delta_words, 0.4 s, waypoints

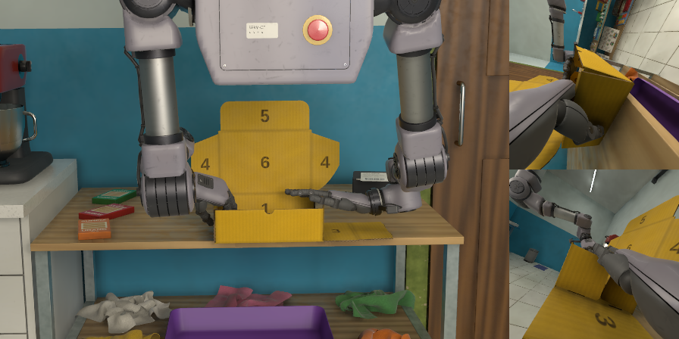R 141 473 1780, -68 72 -12, -73 -66 14, 30, tips 56 104 74, 30 143 97, 5 154 102, -20 145 97, -44 122 85. L -92 458 1797, 10 80 59, -99 10 3, 16, tips 15 -32 125, 22 -62 126, 5 -63 126, -12 -62 122, -31 -63 110. Base. Camera 1309, 0 18 98, 100 1 0

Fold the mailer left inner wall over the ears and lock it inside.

R down 8 near 3 tipnear 3 open 1t503499501i500500500m500500500r500499501l502494507 L left 5 up 1 near 1 close 8t500500499i499509500m500508500r500506500l501505499 B500500500
